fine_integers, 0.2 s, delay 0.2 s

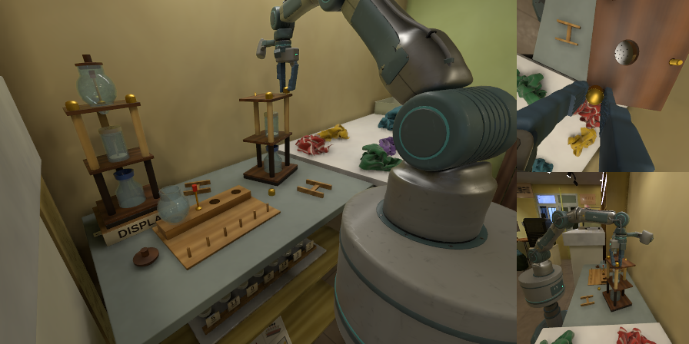R 715 -11 360, -1 0 -100, 85 53 -1, 25. Base. Camera -227 411 453, 87 -27 -41, -32 -95 -6
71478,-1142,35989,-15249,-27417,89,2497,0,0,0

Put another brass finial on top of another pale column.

71523,-2347,35953,-26166,-17494,173,2081,3,2,0
